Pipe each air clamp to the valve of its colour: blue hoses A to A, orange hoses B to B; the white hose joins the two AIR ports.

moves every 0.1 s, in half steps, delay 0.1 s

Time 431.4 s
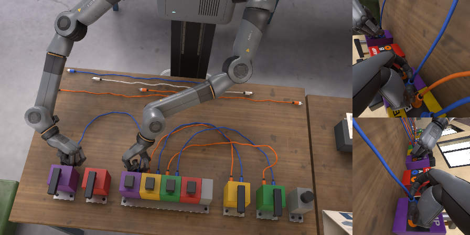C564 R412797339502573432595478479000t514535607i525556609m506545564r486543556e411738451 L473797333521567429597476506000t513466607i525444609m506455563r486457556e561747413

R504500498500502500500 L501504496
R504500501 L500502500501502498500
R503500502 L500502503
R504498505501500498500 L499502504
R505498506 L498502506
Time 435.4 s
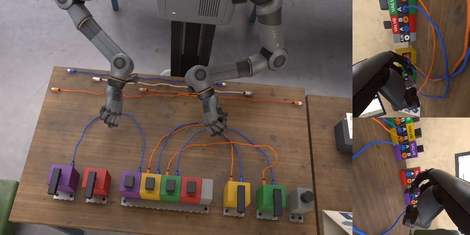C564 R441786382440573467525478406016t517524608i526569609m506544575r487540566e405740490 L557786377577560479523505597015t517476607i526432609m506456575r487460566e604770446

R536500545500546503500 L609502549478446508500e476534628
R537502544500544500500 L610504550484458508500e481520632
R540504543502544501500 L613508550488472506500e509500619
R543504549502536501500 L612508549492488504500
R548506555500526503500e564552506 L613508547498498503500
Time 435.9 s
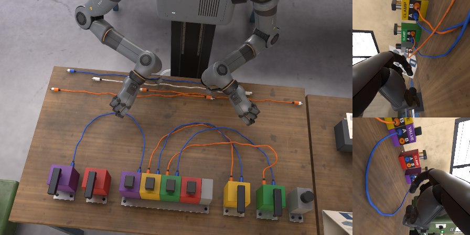C564 R450786396432573493485478404016t517524608i526569609m506544575r487540566e419760484 L586787391576565498485520597015t518476607i526432609m506456575r487460566e602776478

R554510565500514503500e571548542 L612510549499504504500
R554512570e576542569 L609512549498508506500
R555516573e578532586 L607514548497508508500
R554522570500500500500e578520591 L607516548497508508500
R554532565e577506593 L604524545495510509500
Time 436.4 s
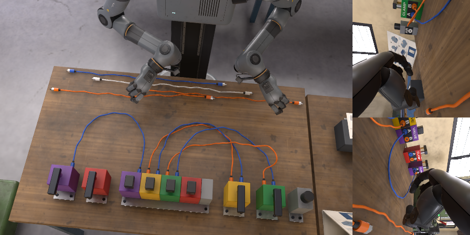C564 R464789415431572499477477405016t517524608i526569609m506544575r487540566e438772497 L616791404572569493489521597015t518476607i526432609m506456575r487460566e623758505

R549540558e561496578 L599532542497510510500
R534538541e531494545 L574534532
R514534521 L541534519500502500500
R504522505 L516522505
hold
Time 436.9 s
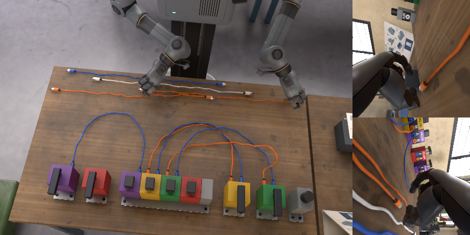C564 R473798426431572499477477405016t517524608i526569609m506544575r487540566e450772513 L635798412568573488493522597015t518476607i526432609m506456575r487460566e631737520

L500500500500500500500
hold
R500504500t500503500i500497500 L500502503t500497500i500503500
R500520500t500505500i499495500 L502518501500496500500t500495500i500505500
R500534500i499495500 L503534502500494500500i500505500
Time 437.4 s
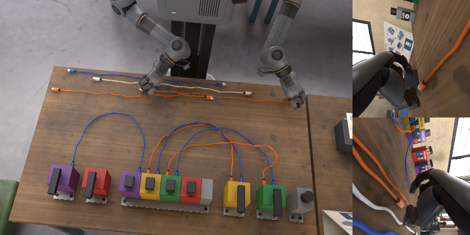C564 R474800426431572499477477405014t517525608i526568609m506544575r487540566e450772513 L635800412568572488493522597013t518475607i526433609m506456575r487460566e630737520

R500538500i499495500 L503538500i500505500
R500534500i499495500 L501532498500498500500i500505500
R502522501t500501500i499495500 L500520500t500499500i500505500
R500510500t501502500i500494499 L500510500t500498501i499505500
Rt502502501i500494500 Lt501497501i500505500
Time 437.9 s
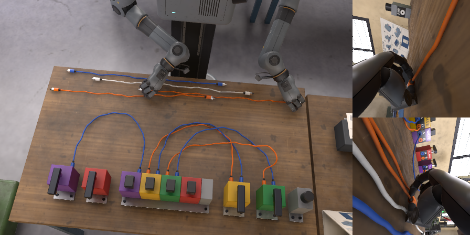C564 R474806426431572499477477405005t515530607i525560609m506544575r487540566e450772513 L636806412569572490490523597006t517470607i525440609m506456575r487460566e628742518

Rt502503501 Lt501497500i500506499
Rt502504500i500495500 L500510503t501496500
Rt502502500i499494500 L499508504t501500499i500502499
R500500500t503504498i500495497 L493498502t501494497i499507496m500500499r500500499
R501490496502498501500t503511495i499489493m500500497r500501498 L483486499502502501500t502488494i499513492m500500497r500500497
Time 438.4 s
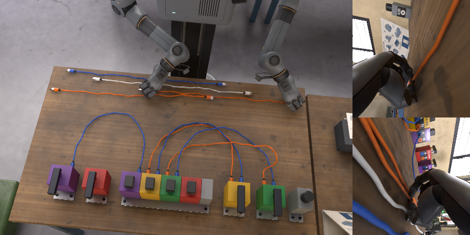C564 R474806425431573499477477405002t515531608i525556610m506544575r487540566e450772513 L635806412568572490490523597002t517468608i525442609m506456575r487460566e628742518

R496472482502492501500t504519491i499484488r500500497 L459468484499508502500t503483491i499516489
R489456466500482500500i499484489m500500497 L435458470499518502500t502487494i499512492m500500497r500500497
R477456452500472500500t503513494i499488492m500500497r500500497 L416458458498528503500t502491497i499509495m500500497r500500497e517502475
R469462443500466500500t504510496i499490494m500500497r500500497 L408464452496536505500t503493498i499508496m500500497e523500467
R465468437500462500500t504511495i499488493m500500497 L404472448495540506500m500500497r500500497e522506462
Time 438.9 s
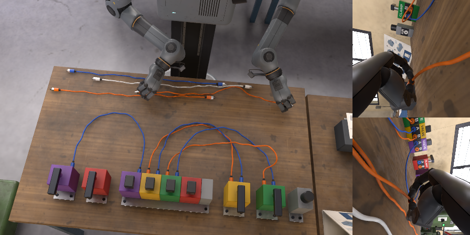C564 R471798417432573489492478403000t514533607i525555610m506544570r487540562e445771511 L620798404564574479505524597001t515466606i525443609m506456570r487459562e629743516

R465472435497460500500t505513494i499487491m500500497r500500497 L405476446494540508500t503493497i499509495m500500497e520512458
R462476435497460500500t505515493i499485490m500500497 L406478445494540508500t503491496i499511493m500500497r500499497e519516449
R460480434498462499500t505517492i499484489m500500497r500501497 L406482445495540506500t503489495i499513492m500500497e517520442
R460484434500462500500t505518491i499482487m500500497 L405484444495540506500t504487494i499514491m500500497r500499498e515522435
R460484434500460500500 L406484442495540506500t504485493i499516490m500499498r500499498
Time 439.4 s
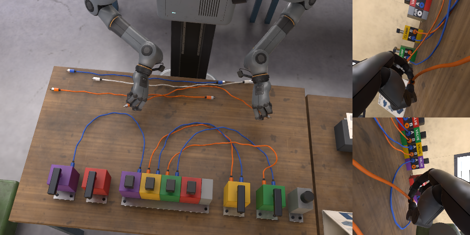C564 R461791398440572466527478406000t514533607i525555610m506544566r487541558e426762505 L594792389548575454538530588001t516466607i525443609m506456565r487459558e635747503

R460486434498460499500m500501498r500501499e428432472 L406486442494540508500t505484492i499517488
R459488435498462499500 L407488440494540508500r500499499
R458488434500462500500 L405490439497542508500
R460490434500460500500 L408490439497540508500
R462492432498460499500 L408492439494540508500
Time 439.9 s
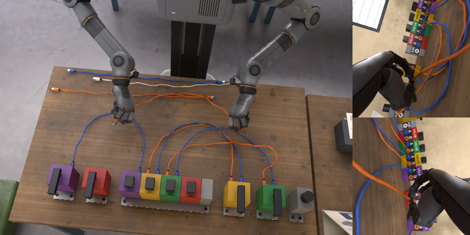C564 R452788381454572448556478420000t513534607i525555610m506545563r487542557e408745497 L570789374526575438563535569001t515466607i525443610m506455564r486457556e636753482

R460492431498462499500 L407492438494540508500
R460494431498462499500 L408492436497540508500
R462496432500460500500 L410494433497540508500
R462498432500460500500 L412496431494540508500
R461496429500460500500 L411496428494542508500
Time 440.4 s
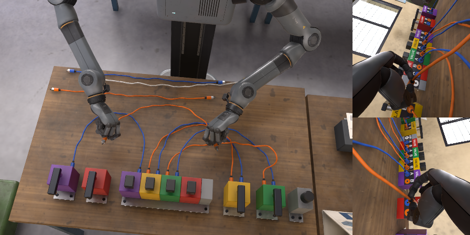C564 R441786360478572434583478449000t513534607i525555610m506545563r487542557e400731483 L541787355494572431582543537001t515466607i525443610m506455564r486457556e632755457

R466500430501462498500 L415498427497540508500
R470500431501464498500 L422500424497538508500
R481500447500474500500 L447502438498526506500
R492500468500488500500 L474502459500512503500
R499500489t507514494i499485490r500501499 L491500483
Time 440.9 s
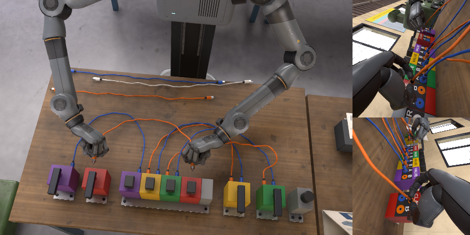C564 R434786344498572431594478474000t513534607i525555610m506545563r487542557e401723462 L522787338471568433587548511001t515466607i525443610m506455564r486457556e621751431

Rt506509496i499489493m500500499 Lt505488495i499514490m500500499
R503498502t506508497i499491494 Lt504492497i499510493r500499499
R502500501 Lt504494498i499509494
hold
L498500499r500501501
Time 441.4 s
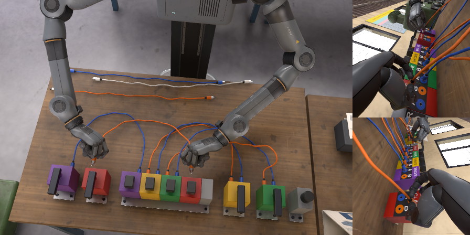C564 R434786343498572431594478475001t516533608i525555610m506545562r486543556e402723460 L521787336469569434587548509001t517467607i525443609m506455563r486456555e620750429

hold
R500506500503498500500 L499506502
R500516500506498499500 L496516499503502500500
R500528500511496499500 L491528495506504499500
R500536500517496498500 L488536493507506501500
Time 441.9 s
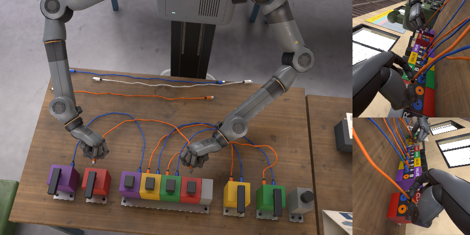C564 R434789343500574433594478475001t516532608i525555610m506545562r486543556e402723459 L520789336469569435587548509002t518468608i525443609m506455563r486457556e619751429

R501536496516496499500 L487536490507504501500
R499532489510496500500 L487532485506504499500
R501522486507498501500 L491520483
R500510487t502509496m500500501 L497510485
R499500489 L499500489
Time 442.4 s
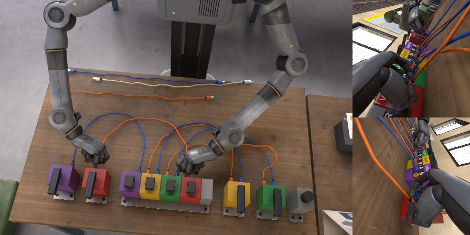C564 R434797341502581442595480476001t516532608i525555610m506545562r486543556e406725451 L517797332467572440588547508002t518468608i525443609m506455563r486457556e613751424

R499500492 L499498492
R501500493493500499500 L501498493496498499500t500490496i499510494
R499500494482500501500t502511495i499489492 L499502494489496501500t500491497i499509495
R499500494482500501500t502513494i499488491 L502502494486496502500t500490496i499510494
R501498496489500501500t503515493i499486490 Lt502488495i499511493
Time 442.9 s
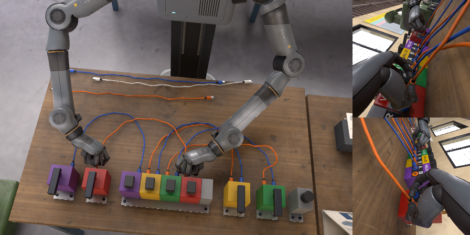C564 R434797339502578437595479477001t516532608i525555610m506545563r486543556e406728452 L516797331467570436588548507002t517468607i525444609m506455563r486457556e611754425

R501498496t504516492i499485489 Lt502486494i499513492
Rt505518491i499483488 Lt503485493i499514490
Rt505519491 Lt503483492i499516489
L502498494500498500500t503482491
Ri499482487
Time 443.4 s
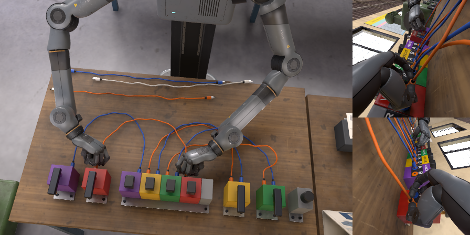C564 R433797339501575433595479478001t515533608i525555610m506545563r486543556e406729453 L516797331467568434587548506002t517468607i525444609m506455563r486457556e610756427

hold
hold
hold
hold
R501500493498502499500t506526484i498476480r500500501 L501498493t505474485i498523481m500500501
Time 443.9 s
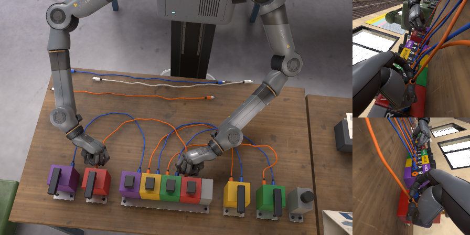C564 R433797339501575433595479478001t515533608i525555610m506545563r486543556e406729453 L517797331468568434587548507002t516467607i525444609m506455563r486457556e610756427

R502500491t508531479i498472474 L500498490t507470480i498527476
R501498486500502500500t509532478i498471473 L500498487t507468479i498528475
R501498483 L498498483
R505498481 L499498482
Li498528474
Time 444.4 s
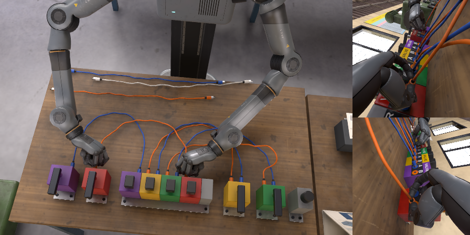C564 R433797339500575434595479476000t511534607i525555610m506545563r486543557e407730453 L516797330468568434587548507001t516467608i525444609m506455564r486457556e609756427

hold
hold
R506498482498506499500 L501500483501502508500
R506498479498514499500 L500500480502504517500
R505498474 L500502474500504513500
R503498467 L497504468
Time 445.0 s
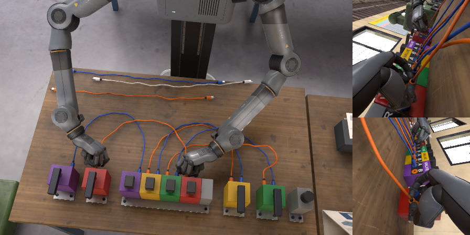C564 R433797339497574433593478471000t512534607i525555610m506545563r486543557e406731454 L516797330463566435585553506001t515467608i525444609m506455564r486457556e608757427

R501500466500500500500 L499504466
R499502472 Lt509468477i498528475
R504498482 L499504484
R503496490 L499504492
R503496492 L499504494
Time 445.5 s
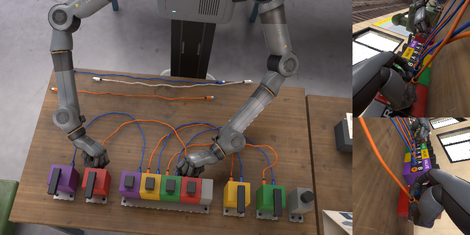C564 R433797337496574433593478470000t512535606i525555610m506545563r486543557e407731453 L516797329461565435583555505001t516467608i525443609m506455564r486457556e607757427

R503496492
L498504493
hold
R502496491 Lt505475484i498523482
L498504496t501491496i499509495
Lt500501500i500499500
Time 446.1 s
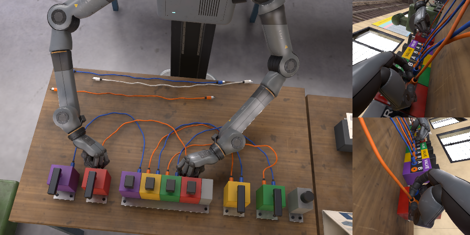C564 R433797337496575433593478470000t512535606i525555610m506545563r486543557e407731454 L516797329461565435583555505001t516467608i525444609m506455564r486457556e607757427

hold
L498504499501500498500t500502500i500497500
L499504512502496491500t500503500i500497500
R503496492 L500502523499492484500t501506500i501493500m500500502r500501502
L502500520t501506500m500501505r500501505
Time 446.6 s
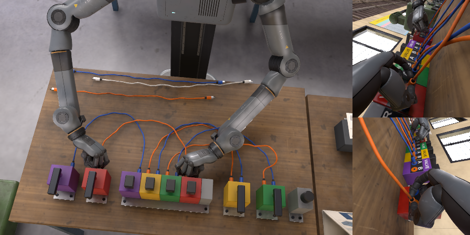C564 R433798337496575434593478470000t512535606i525555610m506545563r486543557e407731454 L516797330466567434586551507006t516470608i525441609m506455564r486457557e608757427

R503496492 L505500506501498496500t501503500m500502507r500501505
Lt501500500m500501507r500501505
Lt501498500m500500506r500501505
Lr500501504
L501502498t500499500r500500503
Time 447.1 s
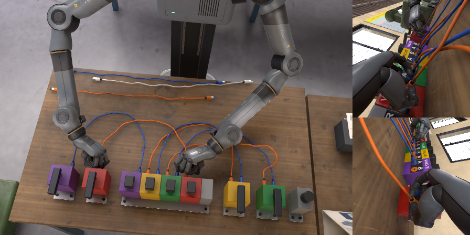C564 R433798337496575433593478470000t512535606i525555610m506545563r486543557e407731454 L517797332469568434587548509010t517473608i526435609m506456573r487459564e611757428

Lm500500501
L502504497r500500501
hold
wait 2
L500500497t500496500i500505500
L499500494
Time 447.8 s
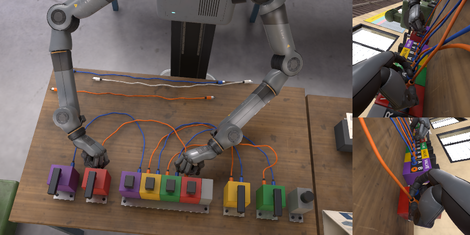C564 R433798337496575433593478470000t512535606i525555610m506545563r486543557e407731454 L517797332469568434587548509010t517472608i526435609m506456575r487460567e611757428

Lt500496500i500505500
Li500505500
Li500505500
Lt500502500i500501500
Lt501496497i500505496m500500499r500500499
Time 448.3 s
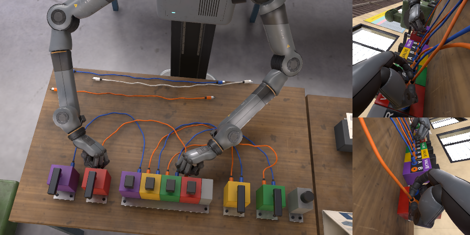C564 R433798337496575433593478470000t512535606i525555610m506545563r486543557e407731454 L517797331469568434587548509002t517468608i525443610m506456575r487460567e610756428

Lt502489494i499510493m500500497r500500497
Lt502484492i499514491
Lt502487494i499512493m500500497r500500497
L502500494t502491497i499510495m500500497r500500497
L503498492t502494498i500507496m500500497r500500497
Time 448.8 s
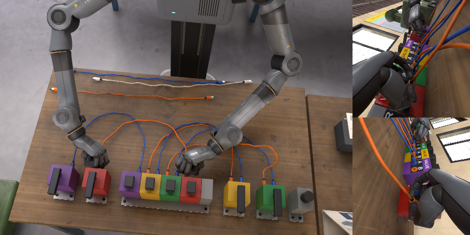C564 R433798337496575433593478470000t512535606i525555610m506545563r486543557e407731454 L517797331469568434587548509001t517467606i525443609m506456571r487460563e610757428

Lt502493498i499508496m500500497r500500497
R503496492 L502500491t502491497i499510495m500500497r500500497
Lt502489496i499511494m500500497
Lt502488495i499513492m500500497r500499498
Lt503483492i499517489
Lt505474484i498524480m500499498r500499499
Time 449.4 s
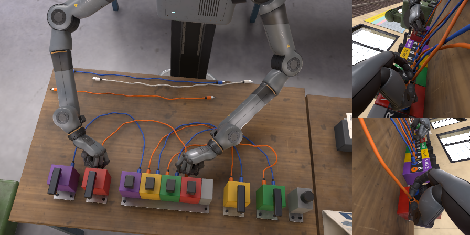C564 R433798337496575433593478470000t512535606i525555610m506545563r486543557e407731454 L517797331469568434587548509001t517467607i525443609m506456566r487459559e610756428

L502500491500502500500t506470480i498527475r500499499
L503500487t507469480i498528475r500499499
L501502483i498529474r500499499
L499502482
Lt507470480m500500499
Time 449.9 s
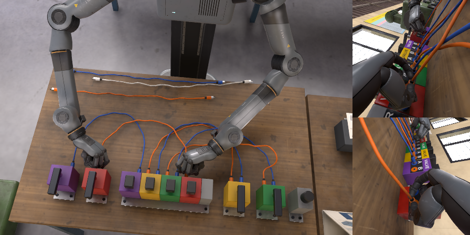C564 R433797337496574433593478470000t511535607i525555610m506545563r486543557e407731454 L517797331468568434587548508001t516466607i525443609m506455564r486458557e610756427

hold
hold
L499496484500500510500
L499496482499498517500
L497498475500496513500
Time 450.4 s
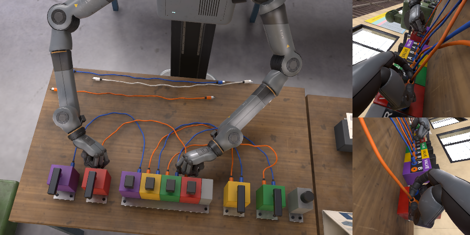C564 R433797337496575433593478470000t511535606i525555610m506545563r486543557e407731454 L517798331467568435586550508000t515465607i525443609m506455563r486457557e609757428

L497498468499498504500
L498498470
L500498474i498528476
L501496483
L502494491
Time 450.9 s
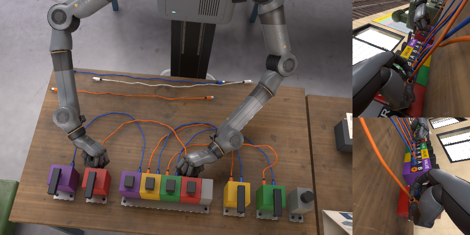C564 R433797337496574433593478470000t511535607i525555610m506545563r486543557e407731454 L516798329464566434583555509000t514465606i525444608m506455563r486457557e606759429

L501494493
hold
L501494493
R503496492
hold
R504498495500500500500 L501496496500500500500
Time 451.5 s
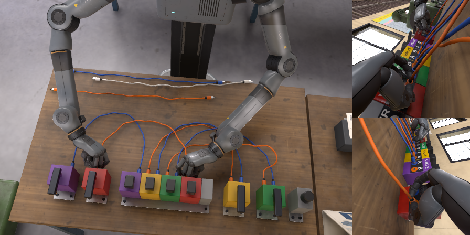C564 R433797337496575433593478470000t511535606i525555610m506545563r486543557e406731454 L516798329464566434583555510000t514465606i525444609m506455563r486457557e607760429

R503498500 L501498498500498500500
R503498502 L500498503
R504498505 L499498504
hold
R504496505
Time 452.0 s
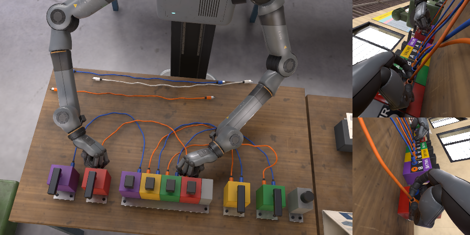C564 R433798338495575434593478469000t511535606i525555610m506545563r486543557e406731455 L517798330465566434583555511000t512464606i525444609m506455563r486457557e607760431

L498496503
hold
R506496502500502500500
R506498495500510500500
R507498485500516500500
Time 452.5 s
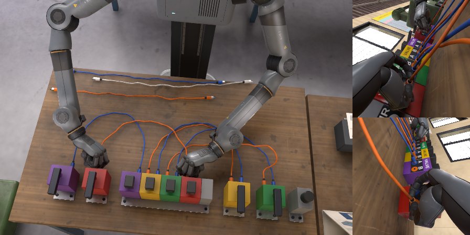C564 R433798338495575434593478469000t510536606i525555610m506545563r486543557e406731455 L517798330465566434583555511000t512464606i525444609m506455563r486457557e607760431

R507496475498512499500
R505496468497504500500
R501496466 L496498502
Lt512472479i498527475
R502494478t512529482i498473477r500500499 L496500502
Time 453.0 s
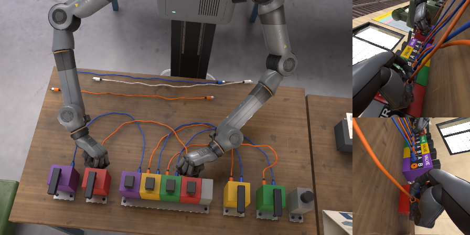C564 R433798337489575434589478460000t510536605i525554608m506545563r486543557e407733455 L517798330465566434583555511000t511464607i525445609m506455563r486457557e607760430

R503494490 L498500503
R505494491 L499498502
L499498502
R503494490 L497498500
hold
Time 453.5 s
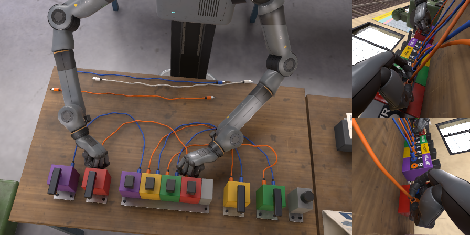C564 R433798337489574434589478460000t510535605i525553608m506545563r486543556e406733456 L517798330465566434583555511000t511464606i525445609m506455563r486457557e607760430

hold
R503496492500500500500
R503496500500502500500 L497498500
R502498504
R504498505
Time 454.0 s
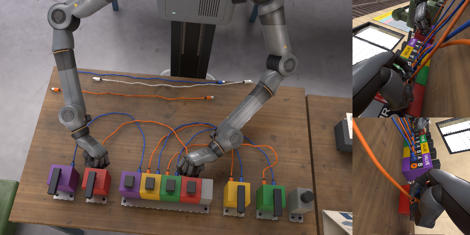C564 R433798337488574434589478459000t509536606i524553608m506545563r486543556e406733457 L517798330465566434583555511000t511464606i525445609m506455563r486457557e607760431

R504498505t514529480i498474476 L497496500
hold
R505498504
Lt513472479
Rt512523487i499479483 Lt511477486i499522482
Rt504508496i499492495 Lt504492496i499509495
R503496502t500499500i500500499 Lt500501500i500500501
